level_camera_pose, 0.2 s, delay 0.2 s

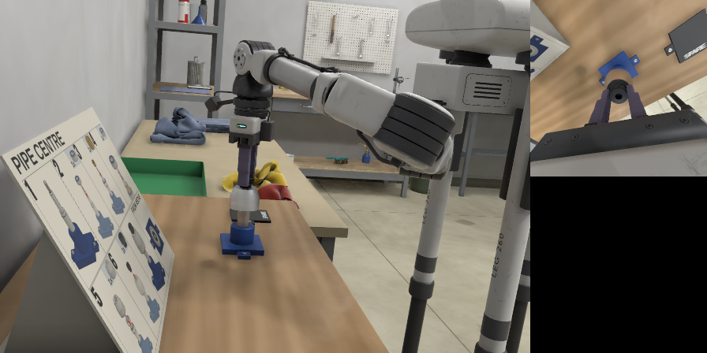R -16 245 1033, 1 100 0, 25 0 97, 29. Base. Camera 386, 2 23 97, 100 -8 0
R496561508501600500525500597029 B500500500

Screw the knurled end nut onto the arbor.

R496562508501600500525500597044
